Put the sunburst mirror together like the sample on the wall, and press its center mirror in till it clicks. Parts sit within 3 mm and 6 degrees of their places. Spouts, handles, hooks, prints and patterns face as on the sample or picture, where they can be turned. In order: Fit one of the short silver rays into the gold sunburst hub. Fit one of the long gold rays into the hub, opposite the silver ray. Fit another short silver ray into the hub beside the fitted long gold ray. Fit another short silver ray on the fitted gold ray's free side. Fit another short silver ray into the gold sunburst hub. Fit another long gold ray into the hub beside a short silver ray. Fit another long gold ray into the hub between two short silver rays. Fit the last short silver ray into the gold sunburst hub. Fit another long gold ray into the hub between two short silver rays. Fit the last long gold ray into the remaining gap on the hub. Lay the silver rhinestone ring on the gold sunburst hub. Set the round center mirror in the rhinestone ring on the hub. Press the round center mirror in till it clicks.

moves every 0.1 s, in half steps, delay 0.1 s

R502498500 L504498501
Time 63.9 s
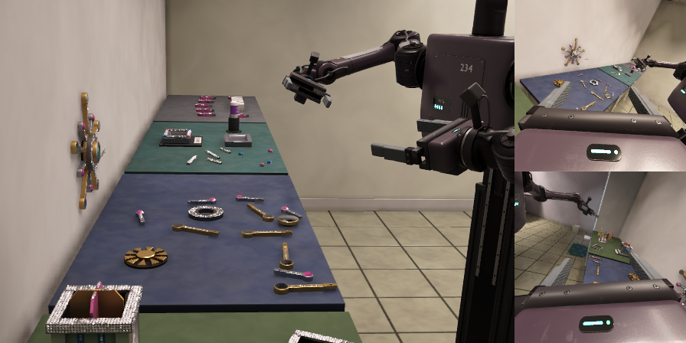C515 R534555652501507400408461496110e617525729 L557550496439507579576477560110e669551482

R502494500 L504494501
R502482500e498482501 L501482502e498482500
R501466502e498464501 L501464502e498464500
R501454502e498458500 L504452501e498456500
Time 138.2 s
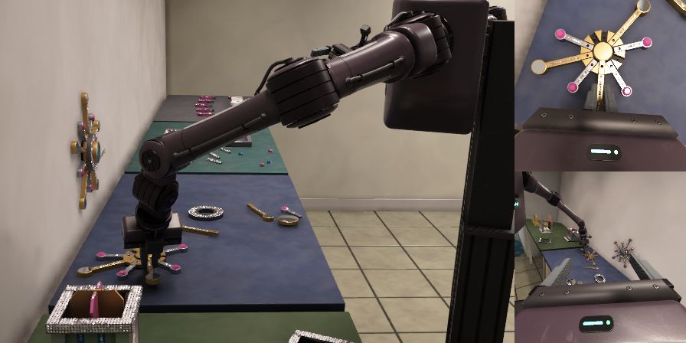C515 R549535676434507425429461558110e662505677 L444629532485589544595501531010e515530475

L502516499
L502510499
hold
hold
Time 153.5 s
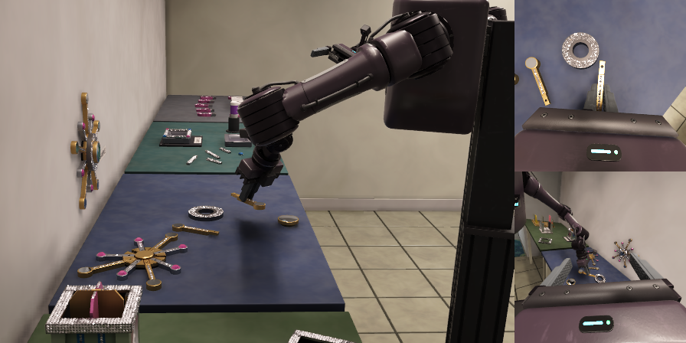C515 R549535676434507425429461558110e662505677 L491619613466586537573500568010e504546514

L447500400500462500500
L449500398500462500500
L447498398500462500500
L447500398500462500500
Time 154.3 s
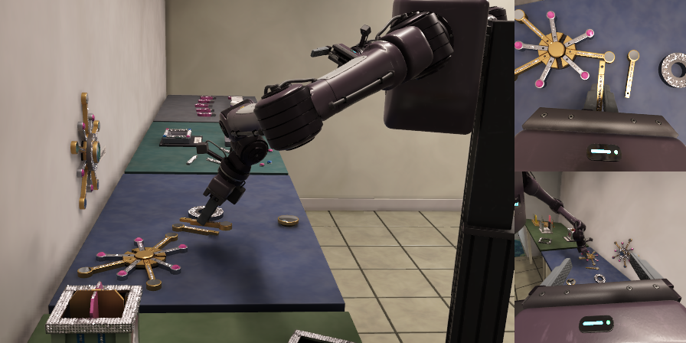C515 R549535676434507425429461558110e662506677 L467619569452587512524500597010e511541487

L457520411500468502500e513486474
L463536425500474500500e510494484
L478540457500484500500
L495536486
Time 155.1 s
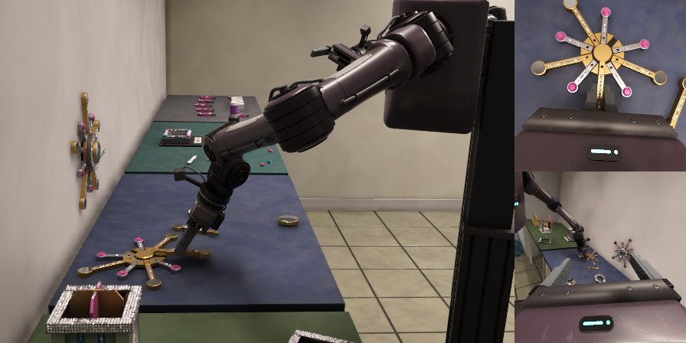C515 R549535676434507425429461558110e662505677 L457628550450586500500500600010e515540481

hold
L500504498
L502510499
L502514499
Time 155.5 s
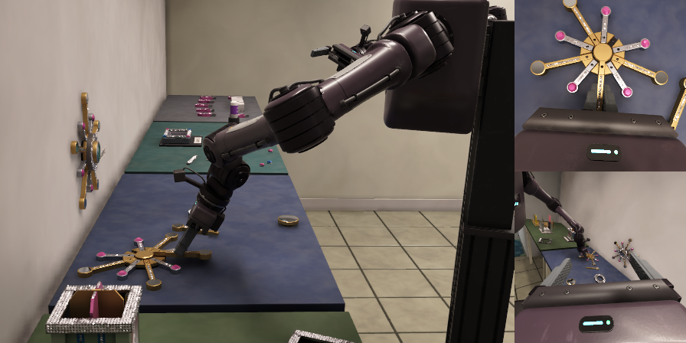C515 R549535676434507425429461558110e662505677 L457629550450587500500500600010e515541481

L500516498
hold
L502502499
hold
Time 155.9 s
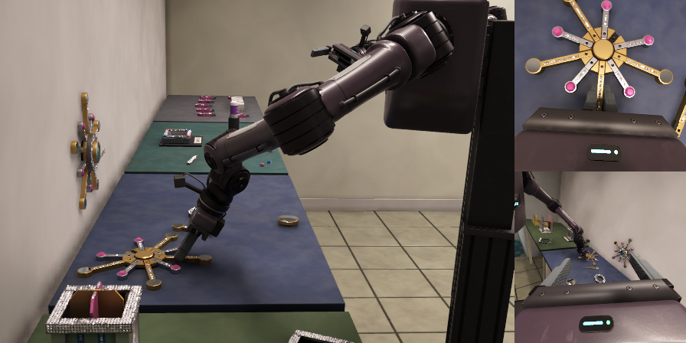C515 R549535676434507425429461558110e662505677 L457632550450586500500500600010e515542481

hold
L502500499500500500520
hold
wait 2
L500498498
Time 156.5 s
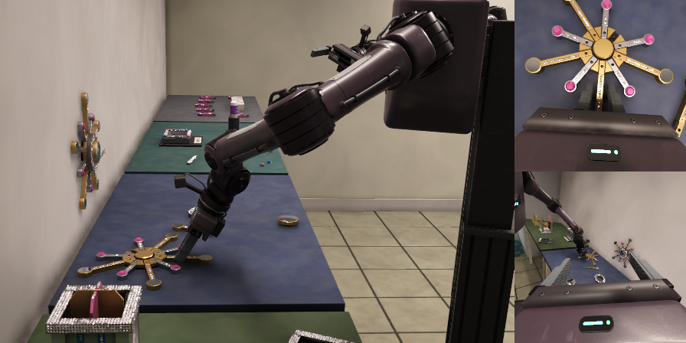C515 R549535676434507425429461558110e662505677 L458632550450586500500500600030e515542481

hold
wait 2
L500482498
L501464502
L507450529502508500500
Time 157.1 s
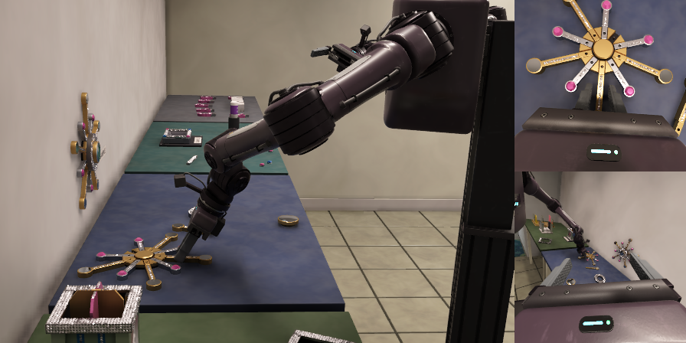C515 R549535676434507425429461558110e662505677 L458631550450587500500501600030e515541481

L512448557500516502500
L516464583499520504500
L519486598501524504500
L520496602501528502500
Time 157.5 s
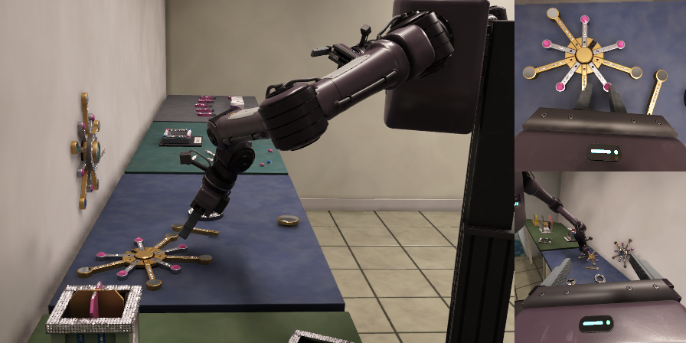C515 R549535676434507425429461558110e662505677 L460621562449586505511500599030e512541485

L522500602501528502500
L521506598501526502500
L518510585501522502500
L511518552501514502500
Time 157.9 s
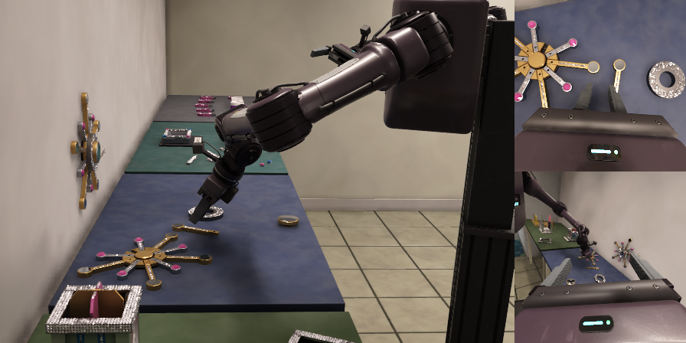C515 R549535676434507425429461558110e662505677 L464622585449585516531500595030e507545498

L506526518501506502500
L502518499
L501504496
hold
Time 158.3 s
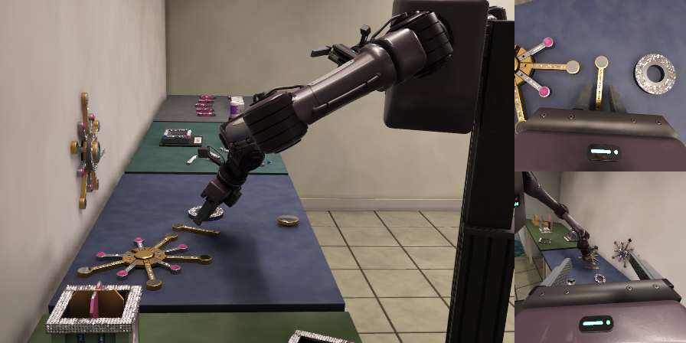C515 R549535676434507425429461558110e662505677 L465626592449584520537500593030e507546502

hold
L496510501
L491522502
L492524500
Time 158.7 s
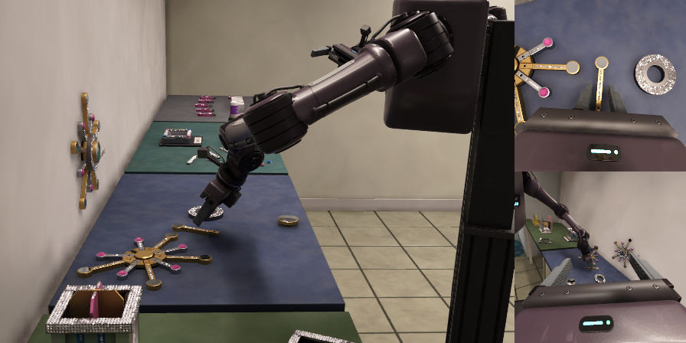C515 R549535676434507425429461558110e662505677 L465627593449584520537500593030e506547503

L492518500500500500470
L494512499
L498508500
hold
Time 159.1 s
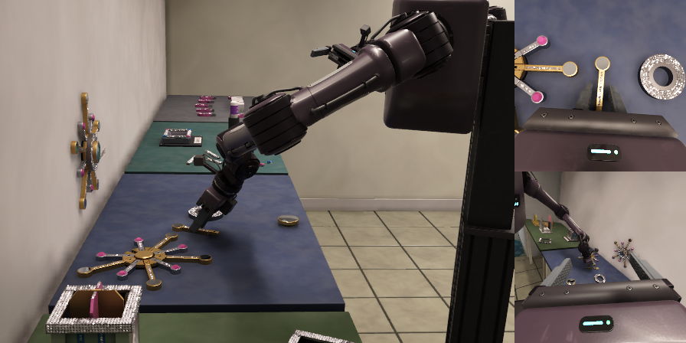C515 R549535676434507425429461558110e662505677 L463631593450584520537500593030e507548505

hold
hold
hold
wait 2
L500480498
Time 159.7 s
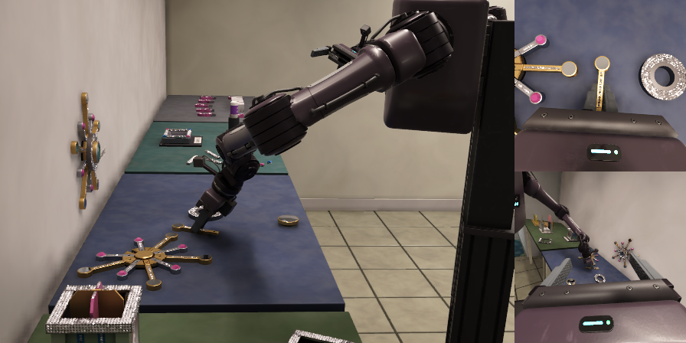C515 R549535676434507425429461558110e662505677 L463632593450584520537500593010e507548505

L497462495e493484496
L478450482500504500500
L455446464500508500500
L435462448500512500500
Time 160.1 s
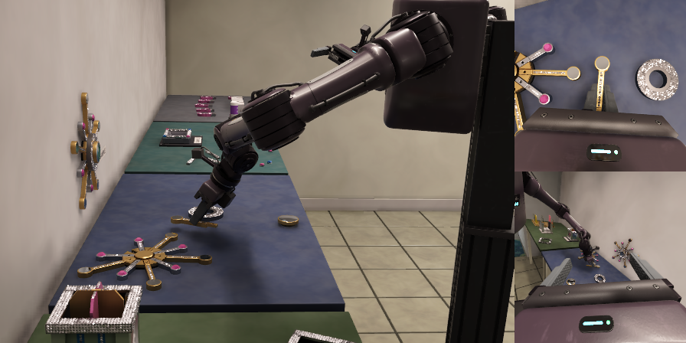C515 R549535676434507425429461558110e662505677 L460625592450584521538500592010e505544503

L423484439500514500500
L417494436502514500500
L417498436502514500500
L419498436500514500500
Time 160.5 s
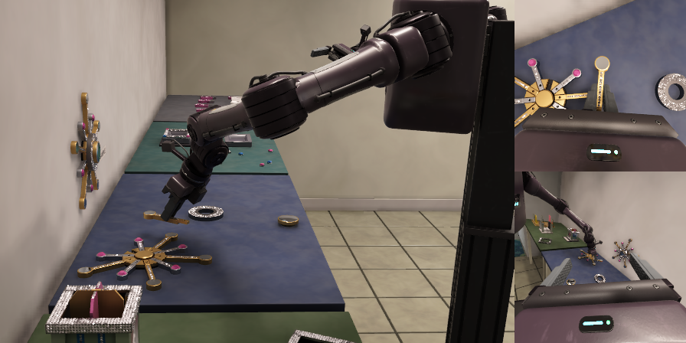C515 R549535676434507425429461558110e662505677 L444620580452584526547500588010e506538494

L421502437500514500500
L428516443500514500500
L438530451500510502500
L464534472500506502500
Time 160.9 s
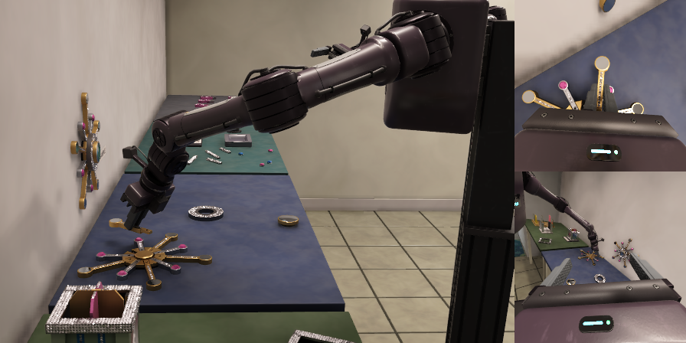C515 R549535676434507425429461558110e662505677 L426622566456584531557500582010e505536494

L490532489
L502518499
hold
hold
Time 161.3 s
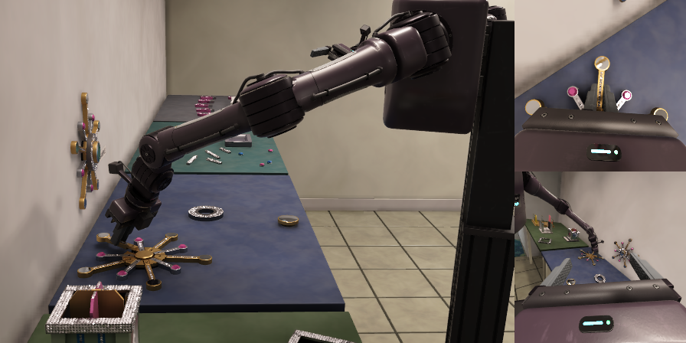C515 R549535676434507425429461558110e662505677 L421629563456584532559500581010e505538497

hold
L502506499
L502512499
L502514499
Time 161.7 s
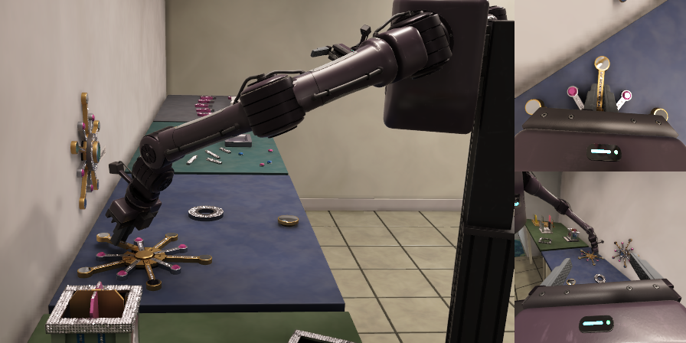C515 R549535676434507425429461558110e662505677 L421629563456584532559500581010e505539497

L502514499
L502510499
hold
hold
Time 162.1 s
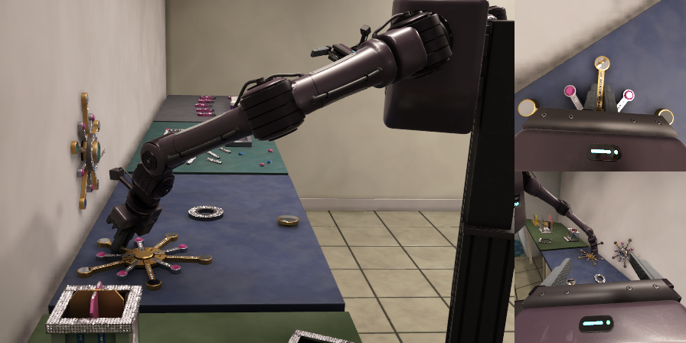C515 R549535676434507425429461558110e662505677 L421632563456584532559500581010e505540498

hold
L503500497502500500520
hold
hold
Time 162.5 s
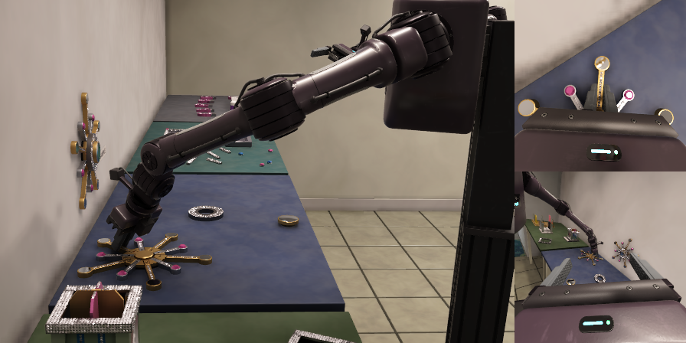C515 R549535676434507425429461558110e662505677 L421632563456584532559500581010e505540498

L500500498
hold
hold
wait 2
L500482498500500500540
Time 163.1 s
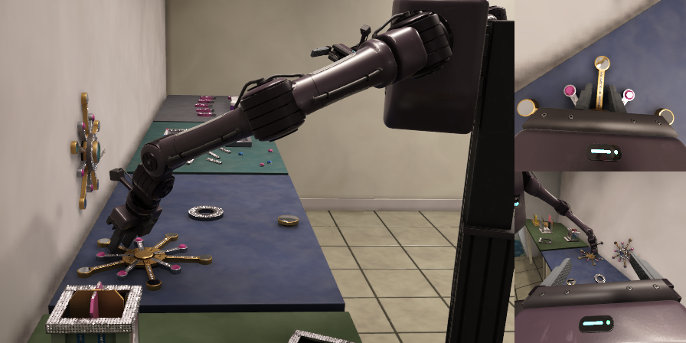C515 R549535676434507425429461558110e662505677 L421632563456584532559500581030e505540498

L502462499500500500540
L508438508500498500540
L519426521500498500540
L536440544500498500540
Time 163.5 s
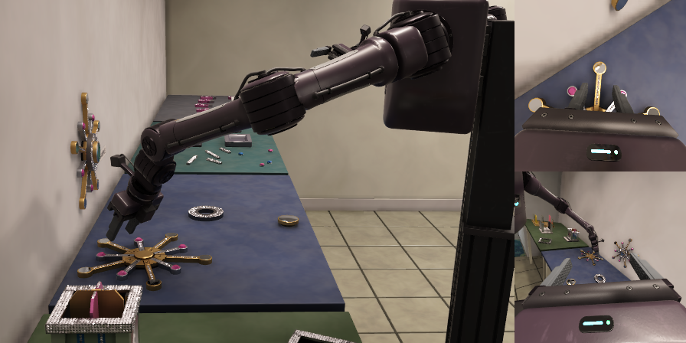C515 R549535676434507425429461558110e662505677 L423623564456584532558500581053e505537495

L554468565500496500540
L560486579500496500535
L560496581500496498500
L560500579500496498500e488508540
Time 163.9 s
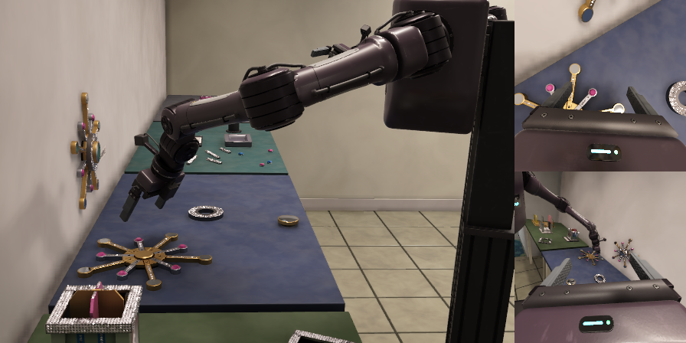C515 R549535676434507425429461558110e662505677 L434616579455584530556500583109e504535496

L563500578500496500500
L561498577500496500500
L563500578500494500500
L563498578
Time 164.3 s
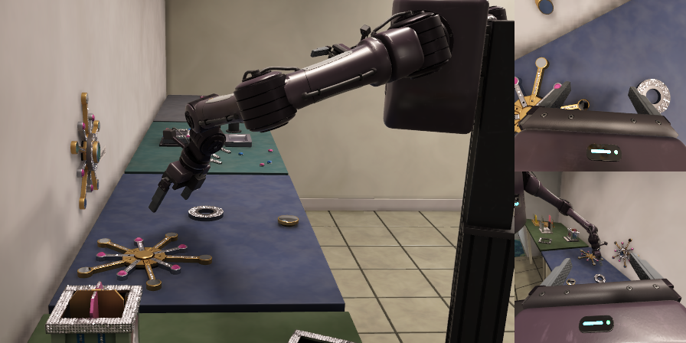C515 R549535676434507425429461558110e662505677 L447616597454584529553500585110e502538505

L563498578500496500500
L561502577500494500500
L559506577
L550522564500498500500
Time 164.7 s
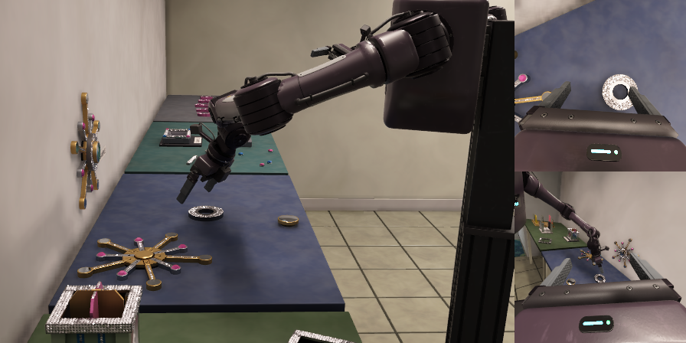C515 R549535676434507425429461558110e662505677 L461617616453584527550500587110e501542519

L540540547502496500500
L523542524
L507532504
L501516496
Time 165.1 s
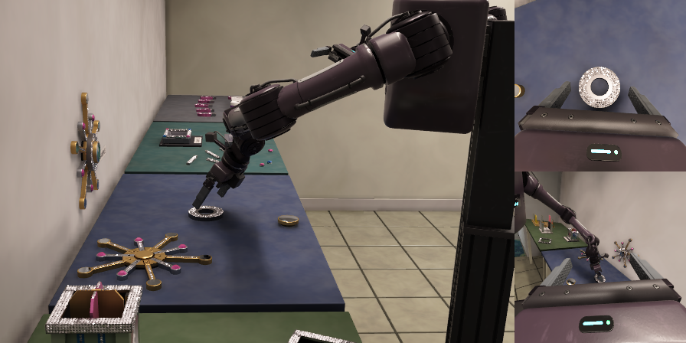C515 R549535676434507425429461558110e662505677 L468625625452584526548500588110e504547530

hold
hold
hold
L496510501
L491522502
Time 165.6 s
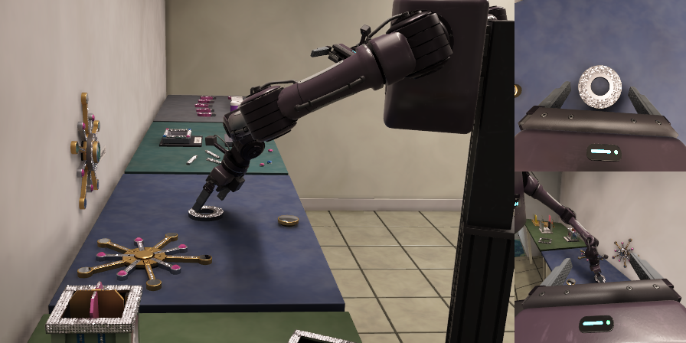C515 R549535676434507425429461558110e662505677 L468626625452584526548500588110e504547530

L491524502
L493518504500502500460
L498512501500502500460
L500506498500500500460
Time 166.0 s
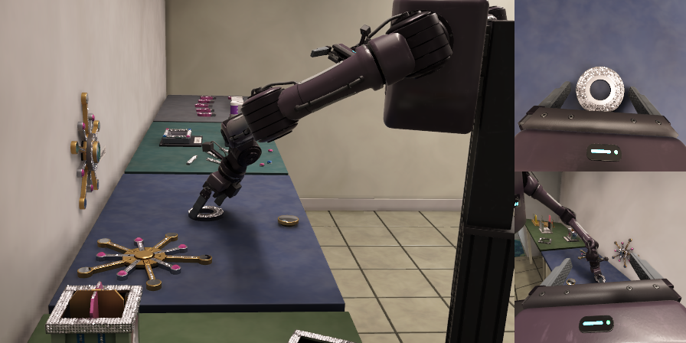C515 R549535676434507425429461558110e662505677 L466631626453584527549500587110e505548533

L500502498
L500500498500500500460
L500498498500500500460
L500498498500500500490
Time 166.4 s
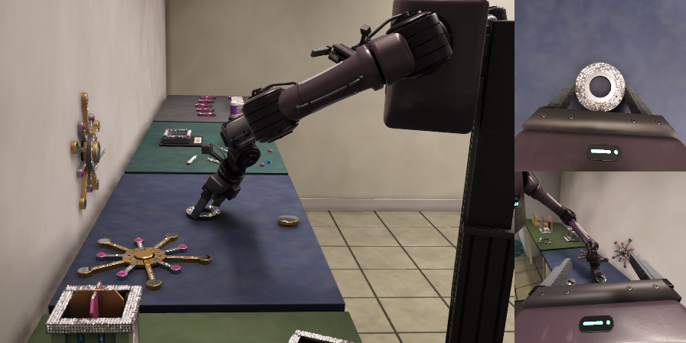C515 R549535676434507425429461558110e662505677 L465632626453584527549500587091e505549533

L500498498500500500490
L502498499500500500490
hold
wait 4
L500482498
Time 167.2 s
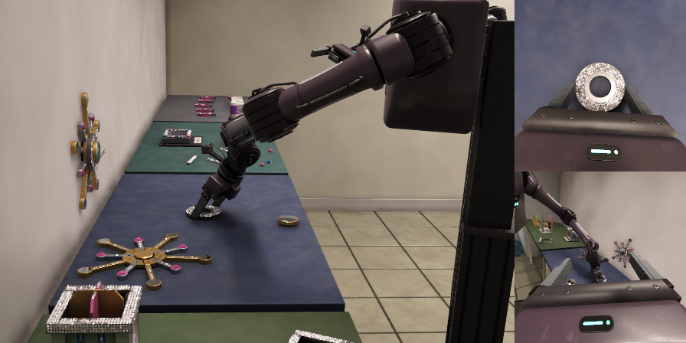C515 R549535676434507425429461558110e662505677 L465632626453584526549500587090e505549534

L501462496
L496438484
L490426466500496500500
L481442437500492500500
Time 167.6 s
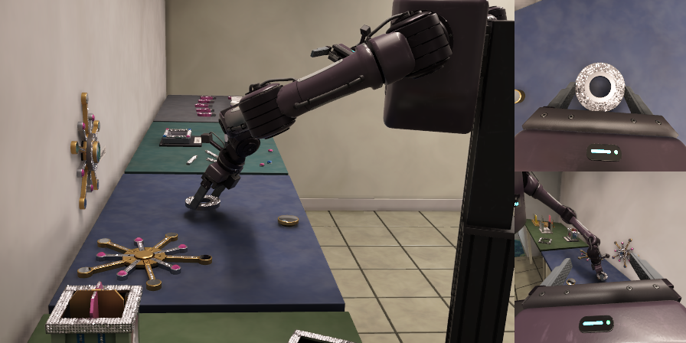C515 R549535676434507425429461558110e662505677 L465622624453584526549500587090e504546531

L473468413500490500500
L467486401500490500500
L465494400500490500500
L467500401500488500500
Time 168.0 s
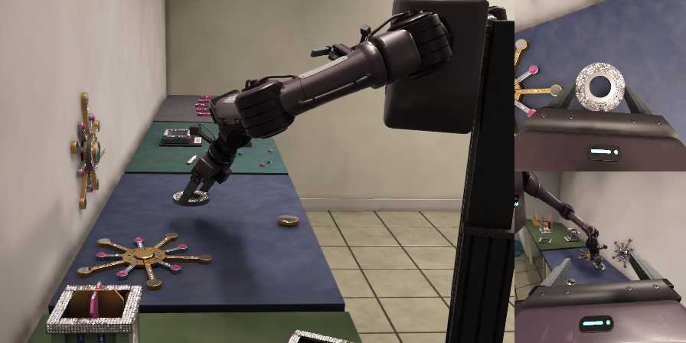C515 R549535676434507425429461558110e662505677 L458616605451584523542500591090e502543516

L467500401500488500500
L467498401500490500500
L468498399500490500500
L468500399500488500500
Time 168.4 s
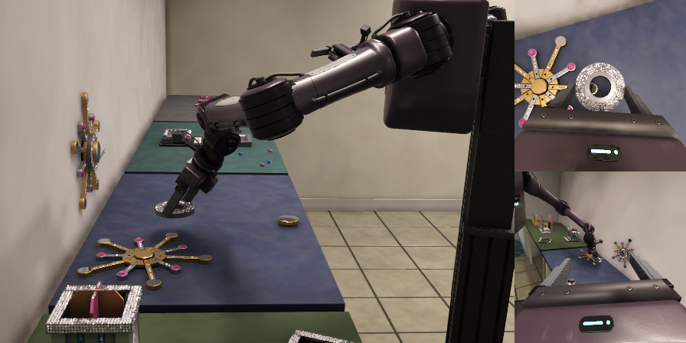C515 R549535676434507425429461558110e662505677 L451616583449584518534500594090e504540500

L468500399500488500500
L468500399500488500500
L469506403500490500500
L474524417500492500500
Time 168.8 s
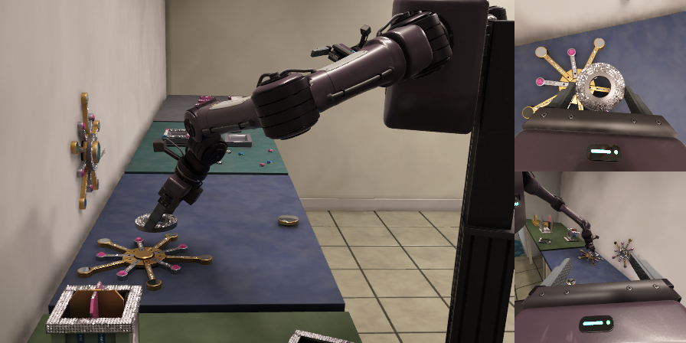C515 R549535676434507425429461558110e662505677 L443616561448584514526500597090e510537486

L479540435500492500500
L490542465e503502497
L499534487e499506506
L500516500500500502500
